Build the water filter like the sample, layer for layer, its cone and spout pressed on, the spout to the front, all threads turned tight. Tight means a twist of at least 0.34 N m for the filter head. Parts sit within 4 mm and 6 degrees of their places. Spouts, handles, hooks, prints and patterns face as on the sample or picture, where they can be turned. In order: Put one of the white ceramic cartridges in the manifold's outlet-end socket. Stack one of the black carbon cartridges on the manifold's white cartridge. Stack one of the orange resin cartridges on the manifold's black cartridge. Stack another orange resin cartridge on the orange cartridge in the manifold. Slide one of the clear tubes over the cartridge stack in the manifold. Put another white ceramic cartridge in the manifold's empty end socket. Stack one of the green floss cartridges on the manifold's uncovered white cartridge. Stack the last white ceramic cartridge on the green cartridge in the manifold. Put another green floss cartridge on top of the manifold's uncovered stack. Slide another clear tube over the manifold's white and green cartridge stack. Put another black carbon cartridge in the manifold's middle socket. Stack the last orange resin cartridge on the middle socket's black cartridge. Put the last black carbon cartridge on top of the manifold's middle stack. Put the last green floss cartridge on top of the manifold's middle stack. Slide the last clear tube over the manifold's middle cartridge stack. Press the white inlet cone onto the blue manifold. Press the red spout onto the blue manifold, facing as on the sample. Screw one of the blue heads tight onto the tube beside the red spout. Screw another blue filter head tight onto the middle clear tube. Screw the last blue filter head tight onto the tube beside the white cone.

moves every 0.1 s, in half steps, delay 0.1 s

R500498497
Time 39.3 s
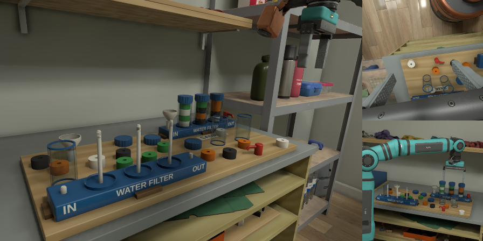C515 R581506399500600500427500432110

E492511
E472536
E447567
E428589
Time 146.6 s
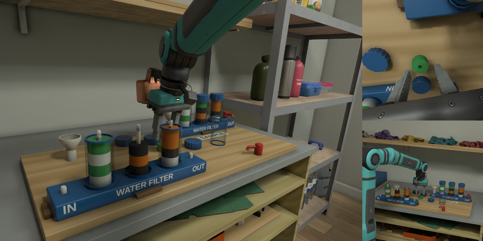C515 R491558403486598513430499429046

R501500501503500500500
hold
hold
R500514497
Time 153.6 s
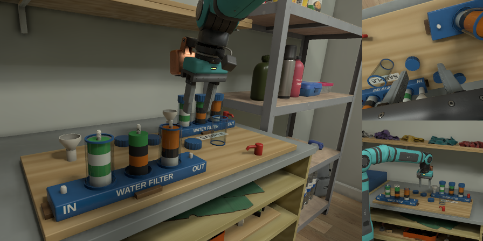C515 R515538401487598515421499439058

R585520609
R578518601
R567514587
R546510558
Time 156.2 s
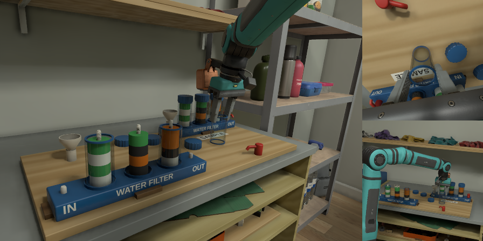C515 R531548423488598515421500439047

R436428413
R427430398
R423432393
R422432392
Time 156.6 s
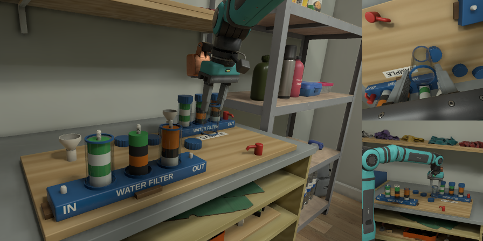C515 R520536408488598516421500439047

R422432392
R422430392
R422432392
R422432392
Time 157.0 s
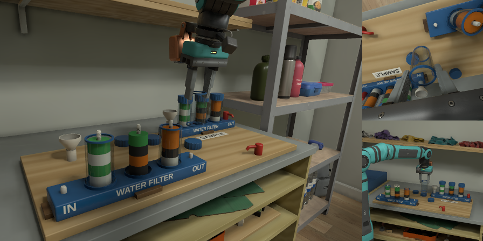C515 R508525392488598516421500439047

R420436391
R419442389
R418454386
R415468384
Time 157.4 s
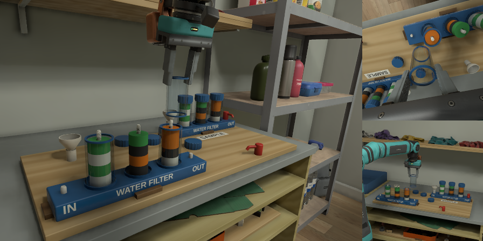C515 R497517377488598516421501439047

R418484386
R424498396
R441506419
R465506450
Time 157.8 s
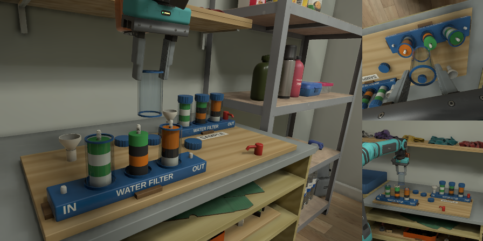C515 R483515359488598516421501439047

hold
hold
hold
hold
R501520498
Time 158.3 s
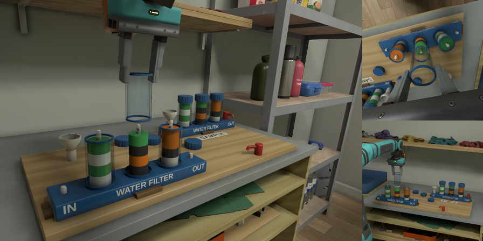C515 R481516356488598516421500439047

R501540498
R501548498
R501546498
R501558498
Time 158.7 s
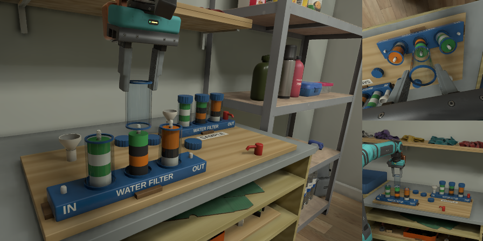C515 R481521356488598516421500439047

R501578498
R500596500
R501600498
R501582498
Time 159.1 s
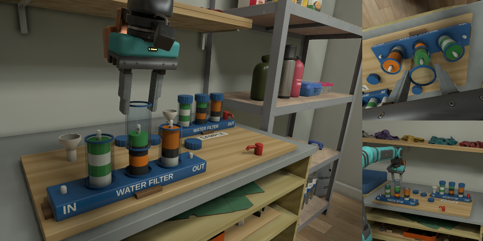C515 R481531356488598516421500439047

R501556498
R501528498
R501512498
hold
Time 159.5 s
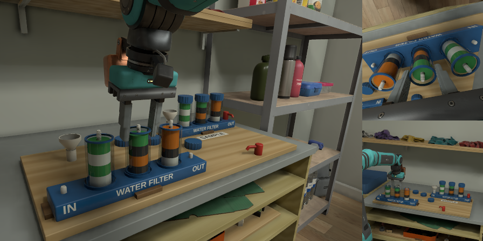C515 R481543356488598516421500439047

hold
R501498498500500500512
hold
hold
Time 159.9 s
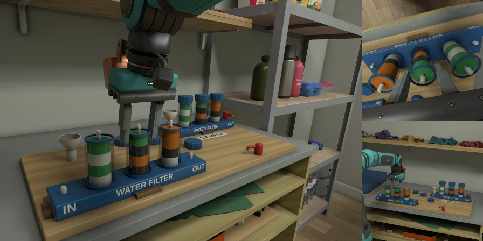C515 R481543356488598516421500439059

hold
R501494498
R500472500
R492448504
R463442522497506498500
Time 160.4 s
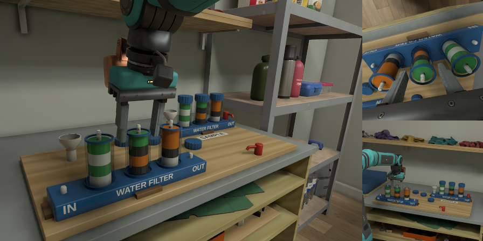C515 R481541356488598516421500439059

R428456541492512494500
R398488558489518491500
R384514566487520491500
R380532567489520492500
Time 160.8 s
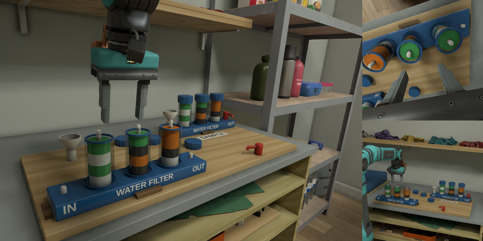C515 R468536364493599512416500445059

R380540567487520494500
R379542566487520494500
R380544567487520495500
R391544562488518493500
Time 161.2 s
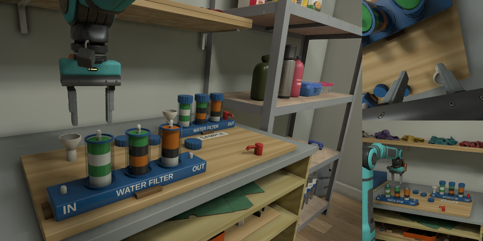C515 R449542374497600505411500455059

R408542552489516495500
R437530534
hold
hold
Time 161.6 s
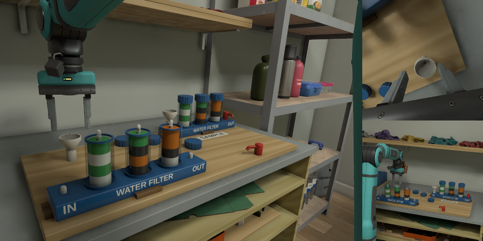C515 R437548381500600500408501461059

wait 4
R503498499
hold
hold
R502516501
R502534501
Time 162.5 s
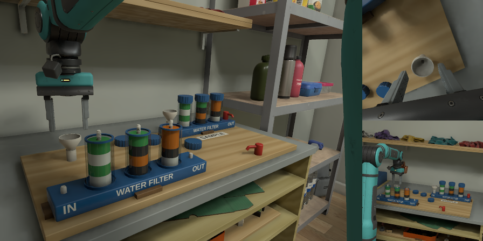C515 R436548382500600500408500461059

R502542501
R503538499
R503524499
hold
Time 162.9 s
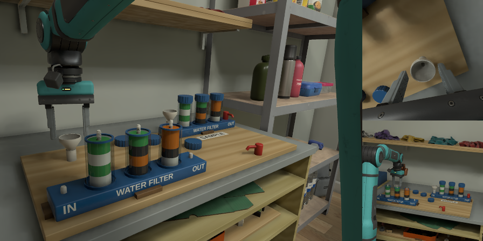C515 R437554382500600500408500461059

hold
hold
hold
R501498498500500500482
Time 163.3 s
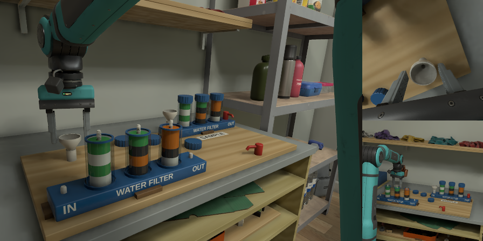C515 R437556382500600500408500461059

hold
hold
hold
R502494496500502500500
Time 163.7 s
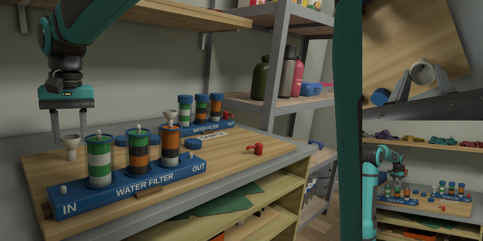C515 R437556382500600500408500461044

R505472487500506500500
R512446472500512500496
R525426441500524500500
R535416411500534500500
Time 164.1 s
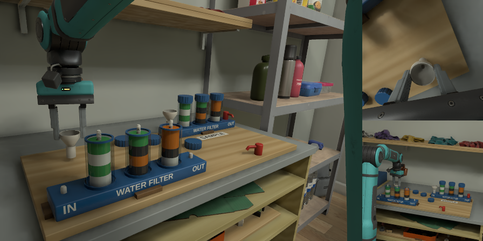C515 R438550379500600500406500466044

R545414388500542500500
R545412380500546500500
R546412377500548500500
R548414377498550500500
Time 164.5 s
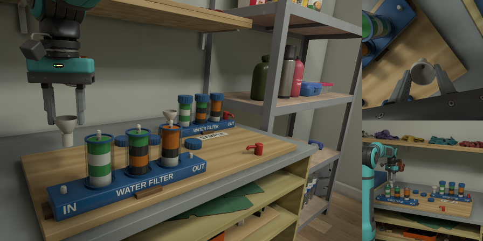C515 R444537361500600501401500489044

R550420375498550500500
R549436378498550500500
R543484391498544500500
R534538412498534500500
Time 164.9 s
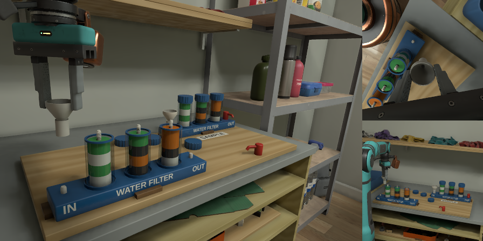C515 R452527342500600501401500516044

R521580444500522500500
R512596471
R505574488
hold
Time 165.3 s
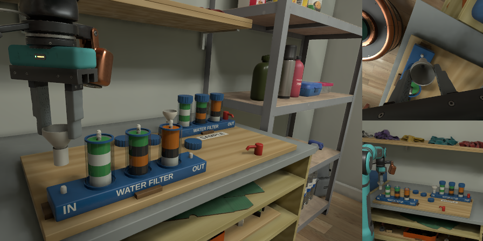C515 R454538335500600500403500525044

hold
R502502499500500500505
hold
hold
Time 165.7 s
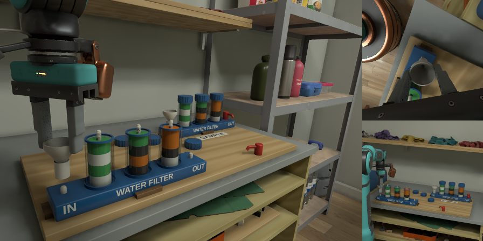C515 R454542335500600500403500525046

hold
hold
R501514498
R501526496499500498500
R501534496
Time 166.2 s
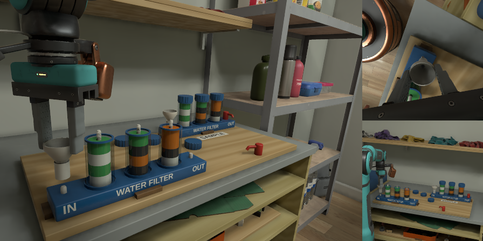C515 R454543335500600500403500525046

R501530498
R502520499
R502510499
hold
